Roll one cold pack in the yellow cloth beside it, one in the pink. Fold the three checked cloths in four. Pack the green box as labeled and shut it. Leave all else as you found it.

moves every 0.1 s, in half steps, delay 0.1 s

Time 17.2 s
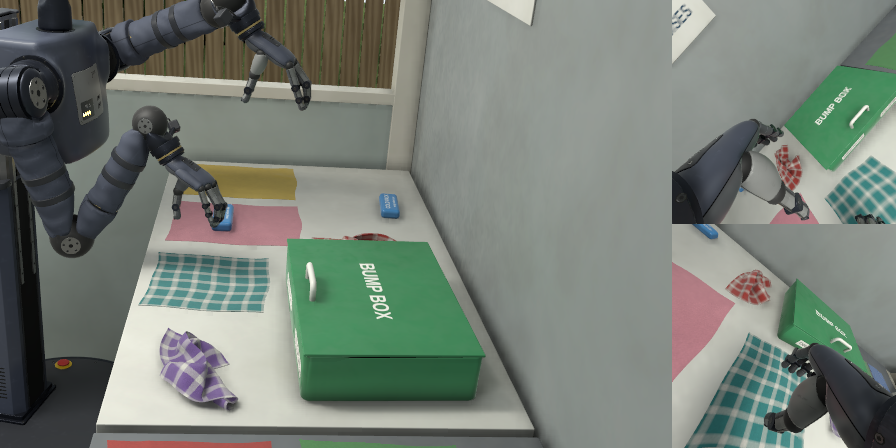C523 R435674660498600494599501485071t515504624i521590626m504590625r487590621l473590609e368690660 L473606656500600500401500517096t515512623i521394624m504394625r487393622l472396602e436575739

R501500504
hold
L500500503
hold
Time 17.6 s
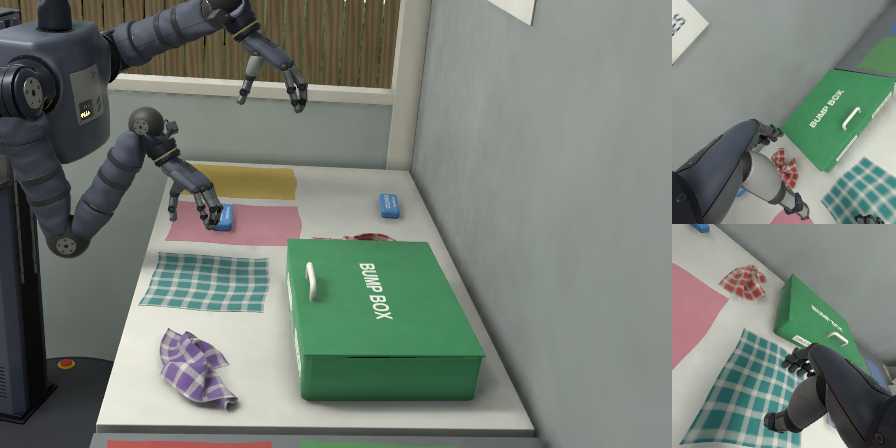C523 R434674659498600494598501482071t515504624i521590626m504590625r487590621l473590609e367690659 L472606653500600500402500520096t515512623i521394624m504394625r487393622l472396602e437575737

hold
hold
L500500500499500501500
L497504497494498506500
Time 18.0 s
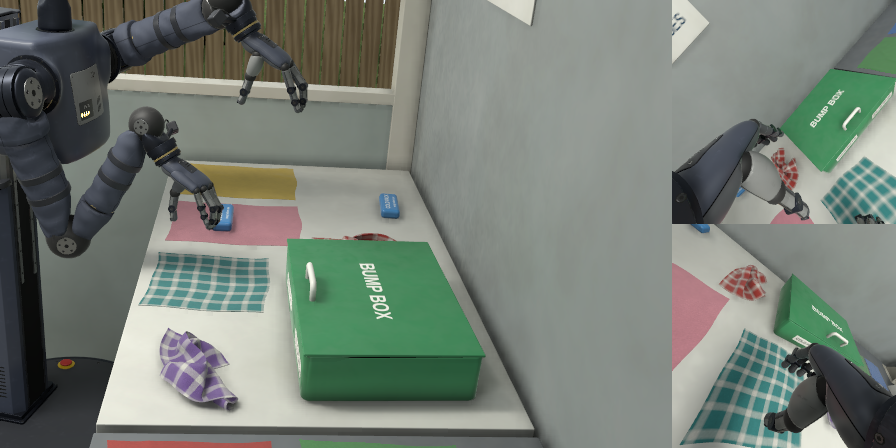C523 R434674659498600494598501482071t515504624i521590626m504590625r487590621l473590609e367690659 L472606654500600500402500519096t515512623i521394624m504394625r487393622l472396602e437575737

L493510490487496513500
L490516482479494518500e508512508
L486520475472492525500e510514510
L480520469466488534500e513522513
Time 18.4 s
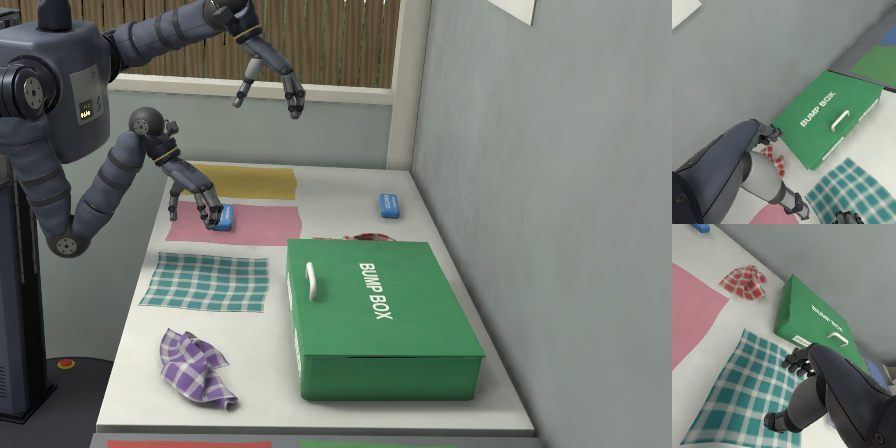C523 R434674659498600494598501482071t515504624i521590626m504590625r487590621l473590609e367690659 L470608650490599488402492517096t515512623i521394624m504394625r487393622l472396602e438577738

L476518465459484544500e517528517
L475512463452478554500e520532523
L475504460449472562500e520540525
L477492460446466574500e520544525
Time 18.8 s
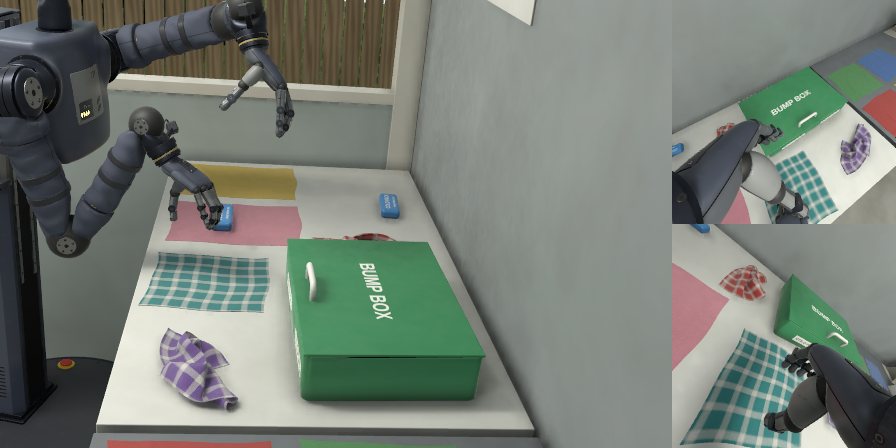C523 R434674659498600494598501482071t515504624i521590626m504590625r487590621l473590609e367690659 L464611641462581456408463511096t515512623i521394624m504394625r487393622l472396602e442582742

L484478462445462583500e520548525
L497466469444456593500e520554534
L516454479444452605500e518560538
L538446493445448615500e517566540
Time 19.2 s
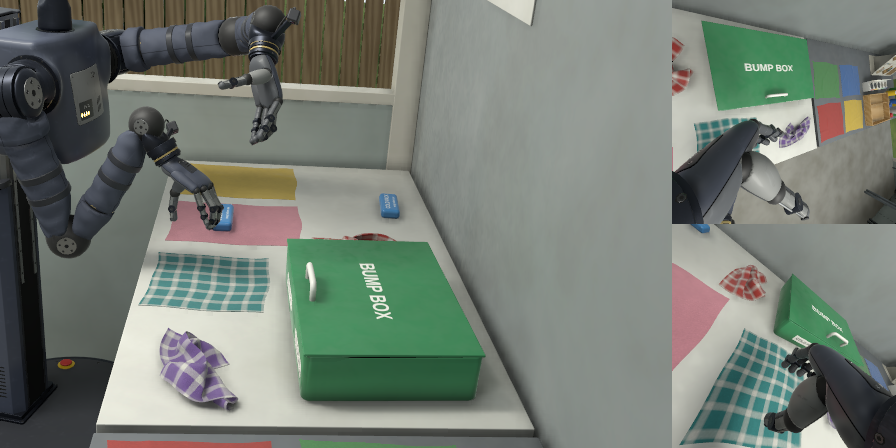C523 R434674659498600494598501482071t515504624i521590626m504590625r487590621l473590609e367690659 L461604632447524419444418512096t515512623i521394624m504394625r487393622l472396602e446592747

L565444508445448626500e514572540
L592450527446448636500e511574540
L623462549446448644500e506578545
L651480578442450651500e501578549
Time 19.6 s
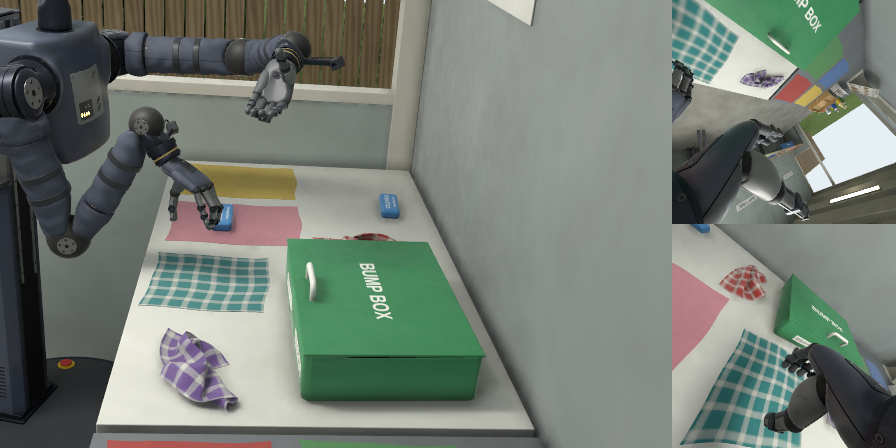C523 R434674659498600494598501482071t515504624i521590626m504590625r487590621l473590609e367690659 L478590634495457410521412541096t515512623i521394624m504394625r487393622l472396602e449606755

L674512609436450657500
L690548638431448660500
L687588664428448657500
L666624679427450650500
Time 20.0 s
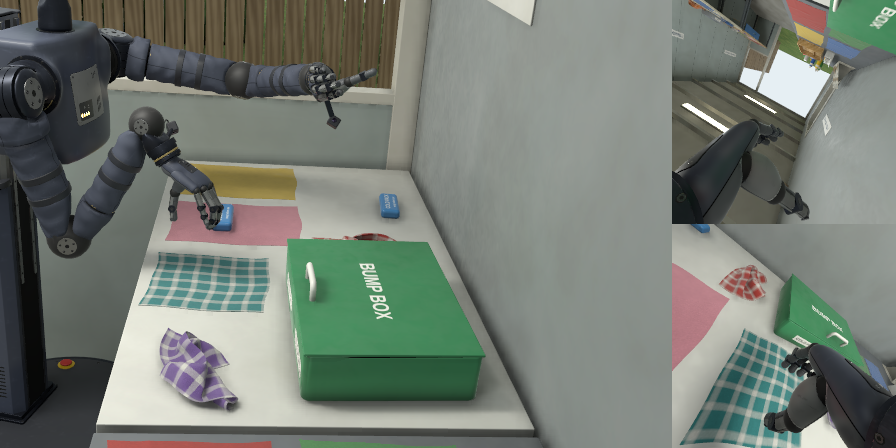C523 R434674659498600494598501482071t515504624i521590626m504590625r487590621l473590609e367690659 L519595660578466447556498583096t515512623i521394624m504394625r487393622l472396602e448623766

L633646687425448637500
L599650684431446620500
L565640672442446600500
L538618660455448582500
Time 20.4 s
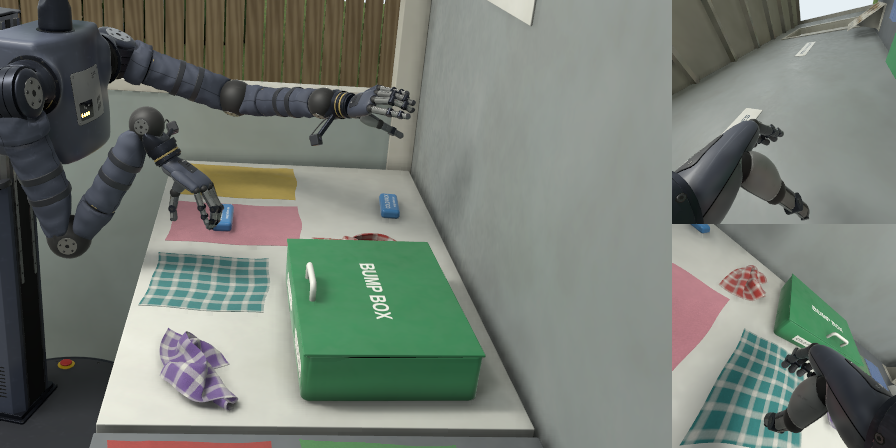C523 R434674659498600494598501482071t515504624i521590626m504590625r487590621l473590609e367690659 L545628700591536481488568572096t515512623i521394624m504394625r487393622l472396602e442638779

L516598646466450568500
L499578634476454558500e473528535
L486568622482458550500e473526533
L476560612486462545500e476520530
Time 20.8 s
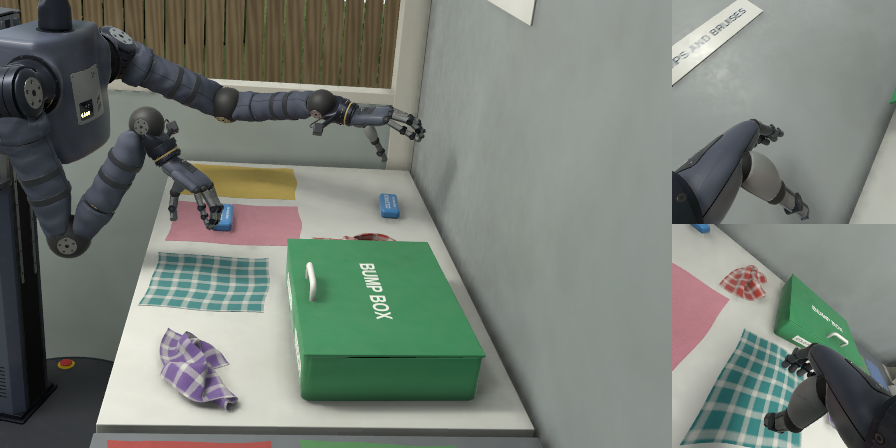C523 R434674659498600494598501482071t515504624i521590626m504590625r487590621l473590609e367690659 L547649731568573496435563542096t515512623i521394624m504394625r487393622l472396602e436646789

L469554599487468544500e477516528
L463546588489472540500e480512525
L460540576490474535500e482510524
L462534564492478531500e483508520
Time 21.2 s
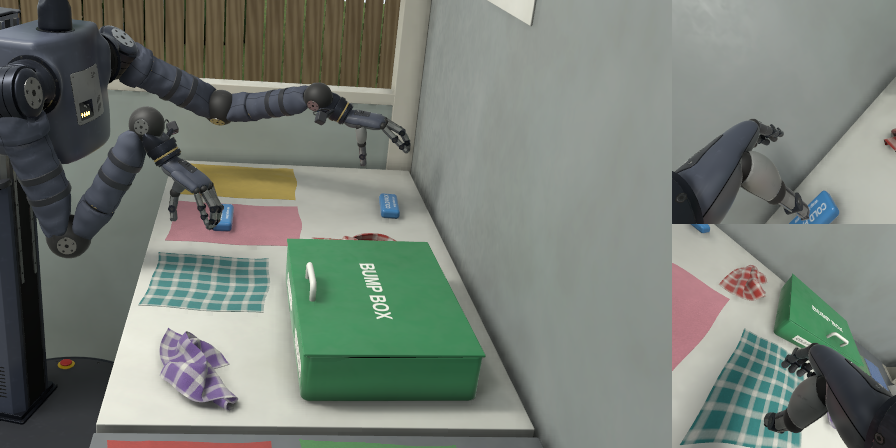C523 R434674659498600494598501482071t515504624i521590626m504590625r487590621l473590609e367690659 L539661752543590500411543518096t515512623i521394624m504394625r487393622l472396602e431650795

L465528555493482527500e486506517
L468520544496486521500e489504514
L472516534497488517500e492504511
L479512524497492514500e494502508
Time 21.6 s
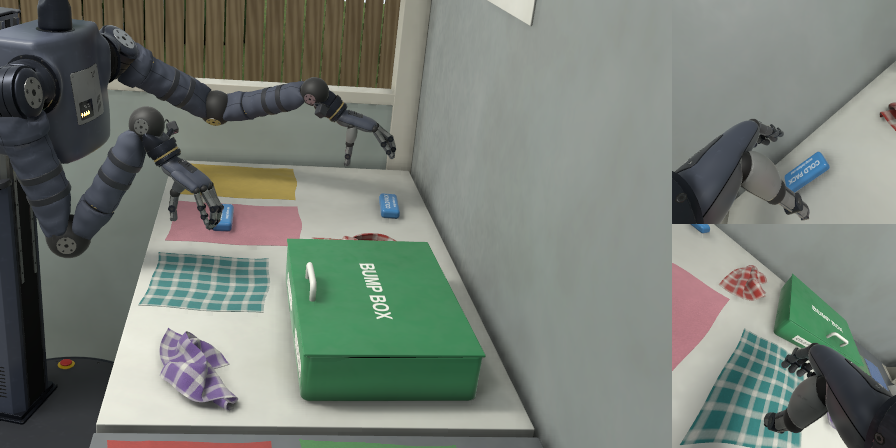C523 R434674659498600494598501482071t515504624i521590626m504590625r487590621l473590609e367690659 L531667762527596500404527505096t515512623i521394624m504394625r487393622l472396602e427652799

L487508516499494510500
L494502508
L497500503
hold
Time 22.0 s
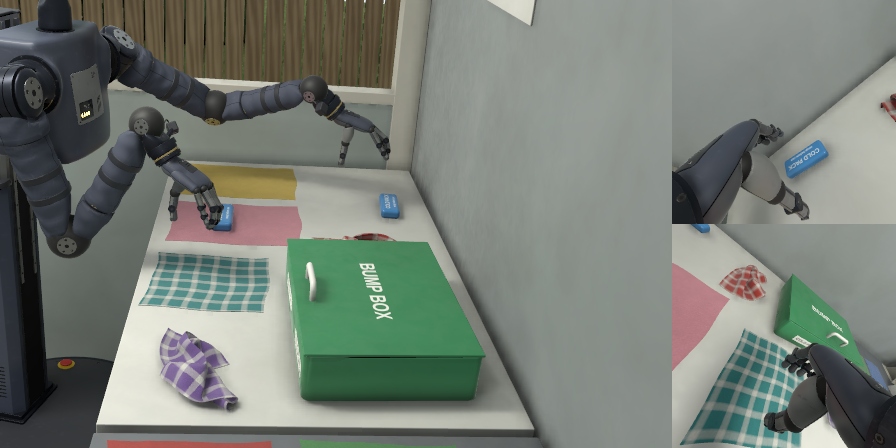C523 R434674659498600494598501482071t515504624i521590626m504590625r487590621l473590609e367690659 L528668766521598500402521501096t515512623i521394624m504394625r487393622l472396602e426652800

hold
hold
L511508500500500503500t500493501i500507501m500508500r500508500l500505503
L525518503t500489501i500512501m500512500r500512500l500509505
L540530506499500504500t500492501i500507501m500511500r500511500
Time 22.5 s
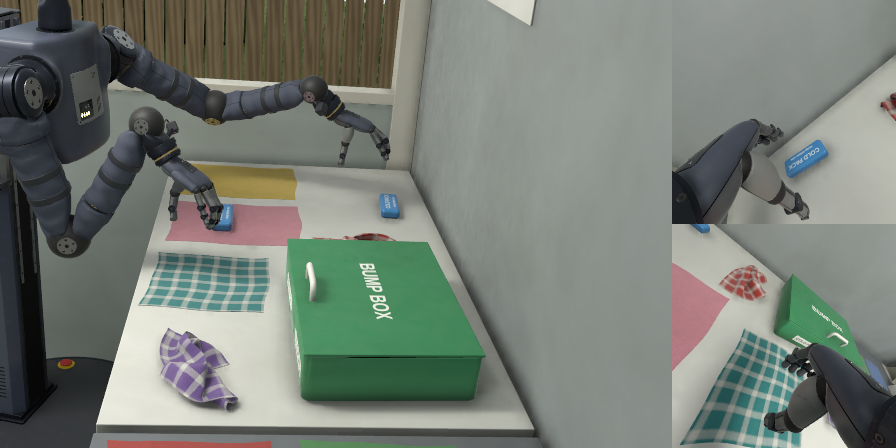C523 R434674659498600494598501482071t515504624i521590626m504590625r487590621l473590609e367690659 L529669766520598500402520501096t515511623i521396625m504395625r487395622l472396603e426652800

L550540510500500506500t500494500i500505500m500505500r500505500l501504502
L552546510501500507500t500494501i500503500l501501501
L551546508501500507500t500484501i500509501m500503500
L547544507500500506500t499500500i500500499m500501500
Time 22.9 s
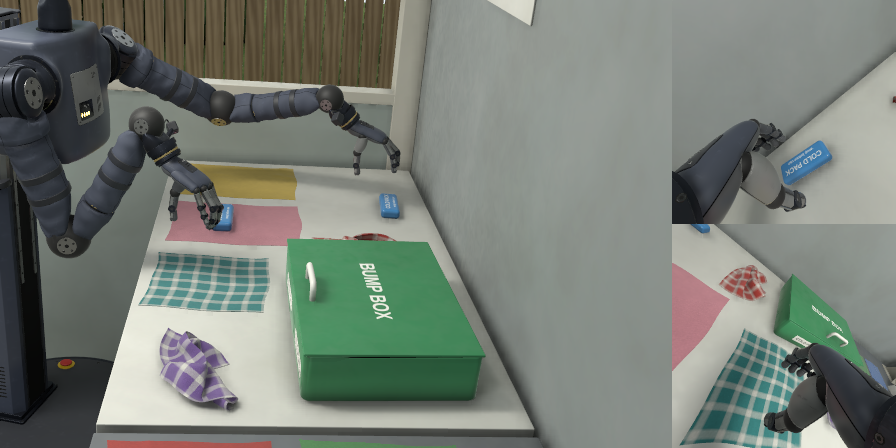C523 R434674659498600494598501482071t515504624i521590626m504590625r487590621l473590609e367690659 L538677768516599500401516501079t515500624i521406626m504405625r488405622l472404607e432650793

L538542507500500506500t500504499i500498500
L527542504500498506500m500499500
L517540503
L511538500
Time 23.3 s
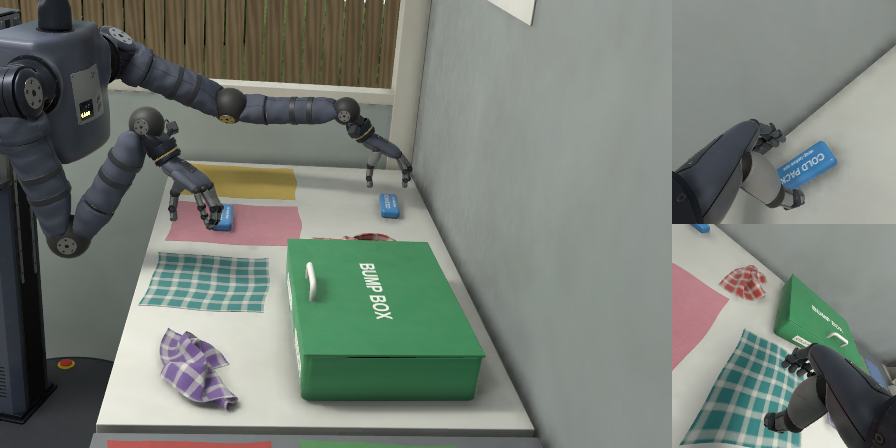C523 R434674659498600494598501482071t515504624i521590626m504590625r487590621l473590609e367690659 L546687769510599499401510501078t515499624i521406626m504407625r488405622l473405607e438645783

L510536501
L508532500
L507530499
L506528500
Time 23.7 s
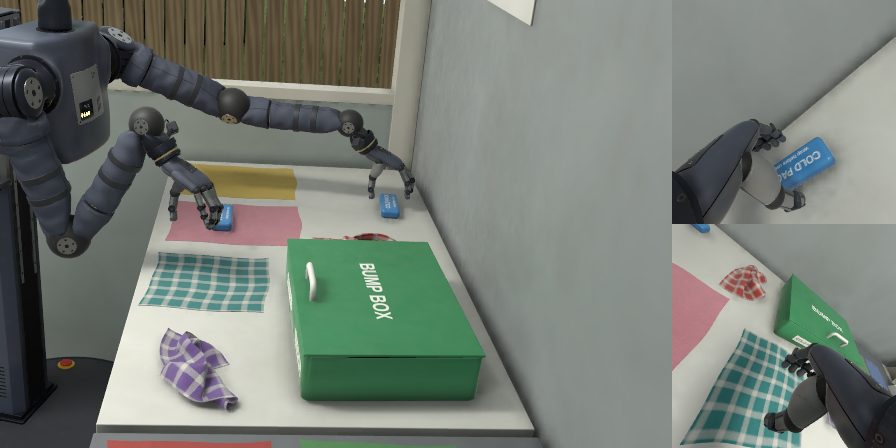C523 R434674659498600494598501482071t515504624i521590626m504590625r487590621l473590609e367690659 L549694769510599499401510500079t515500624i521406626m504406625r488405622l473405607e440644778

L504526501
L503518500
L500512500
hold
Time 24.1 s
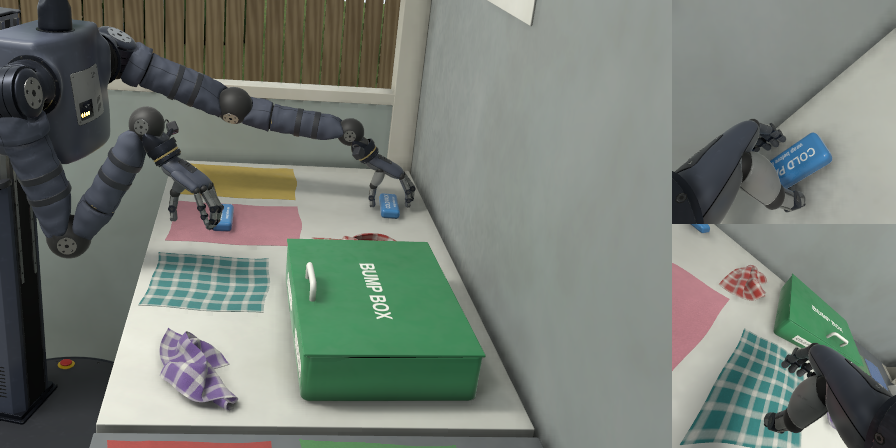C523 R434674659498600494598501482071t515504624i521590626m504590625r487590621l473590609e367690659 L550700769510599500401510500079t515500624i521406626m504406625r488405622l473405607e442642774

hold
L500500500
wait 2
Lt500494500i500503500m500504500r500504500l500510503
Lm500505500r500505500l500512503
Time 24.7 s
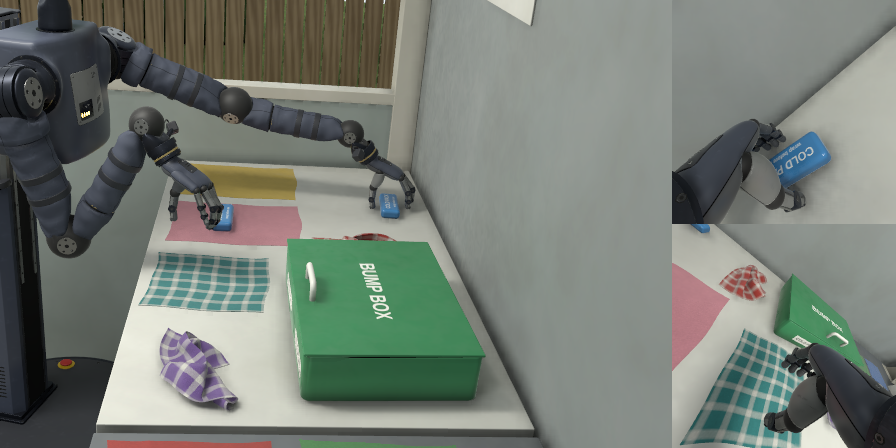C523 R434674659498600494598501482071t515504624i521590626m504590625r487590621l473590609e367690659 L550701769510599500401510500079t515500624i521406626m504406625r488405622l473405607e442642774

Lt500494500i500503500m500505500r500505500l500510502
Lt500494500i500504500m500505500r500505500l500505500
Lt500495500m500505500r500505500l500504500
Lt500495500i500504500m500505500r500505500l500504500
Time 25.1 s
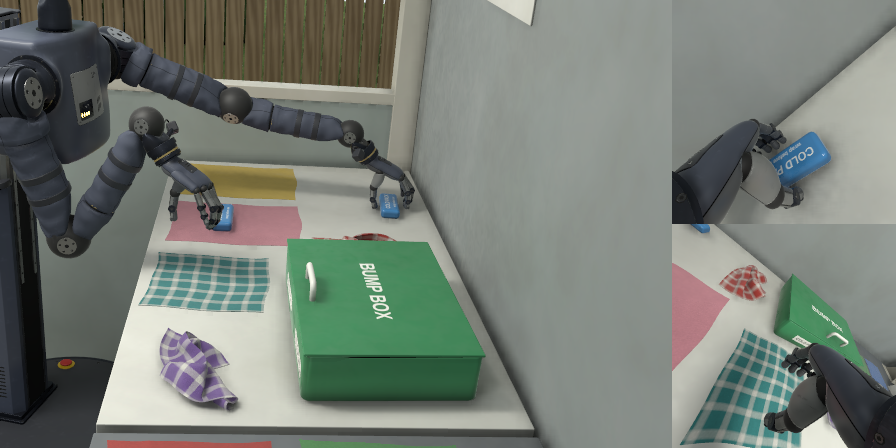C523 R434674659498600494598501482071t515504624i521590626m504590625r487590621l473590609e367690659 L550700769510599500401510500068t515494624i521410626m504412625r488411622l473417609e442642774

Lt500495500i500504500m500505500r500505500l500504500
Lt500495500m500505500r500505500l500504500
Lt500496500i500504500m500505500r500505500l500504500
Lt500501500i500504500m500505500r500505500l500504500
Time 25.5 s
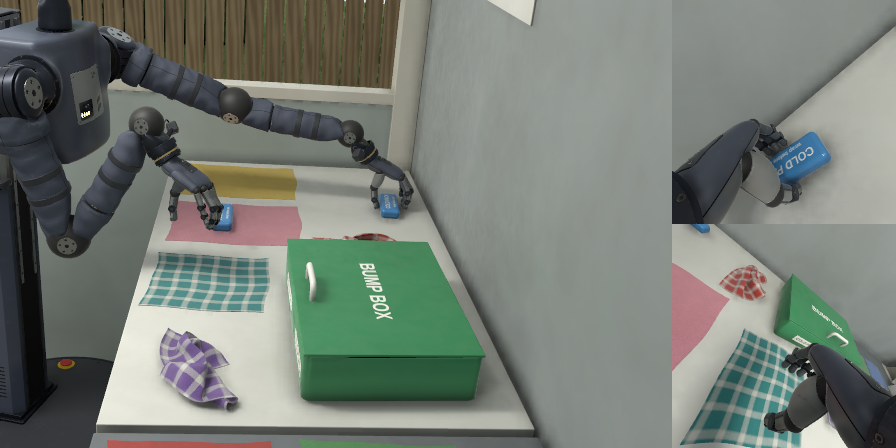C523 R434674659498600494598501482071t515504624i521590626m504590625r487590621l473590609e367690659 L550700769510599500401510500056t515488624i521415626m504418625r488417622l473422609e442642774

Li500504500m500505500r500505500l500504500
Lt500502500i500504500m500505500r500505500l500504500
Li500505500m500505500r500505500l500505500
Li500505500m500505500r500505500l500505500
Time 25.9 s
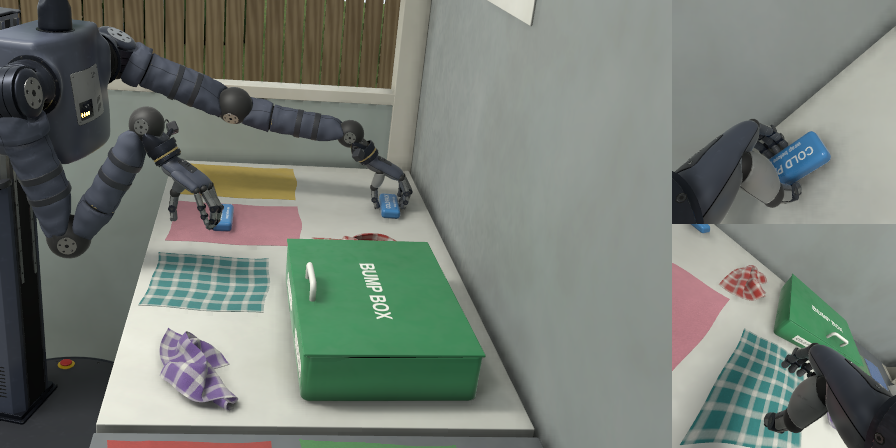C523 R434674659498600494598501482071t515504624i521590626m504590625r487590621l473590609e367690659 L550700769510599500401510500052t515488624i521419626m504424625r488423622l472426609e442642774

Li500505500m500499500r500505500l500505500
Li500506500m500499500r500505500l500499500
Li500506500r500501500
Li500506500
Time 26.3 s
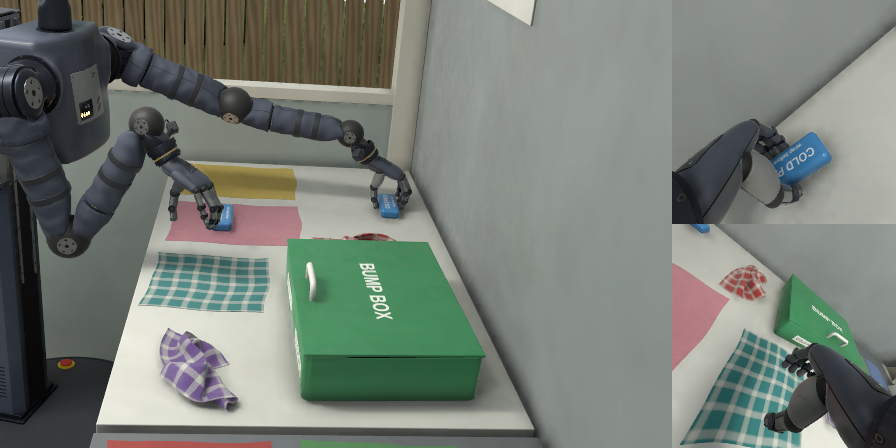C523 R434674659498600494598501482071t515504624i521590626m504590625r487590621l473590609e367690659 L550700769510599500401510501050t515490624i521426626m504425626r488428622l472431609e442642774

Lt500495500i500502499m500501499r500501500l500501500
Lt500488499i500505498m500503499r500502499l500501500
Lt501481498i500508498m500505499
Lt501479498i500510498r500503499l500501500
Li500511498m500504499
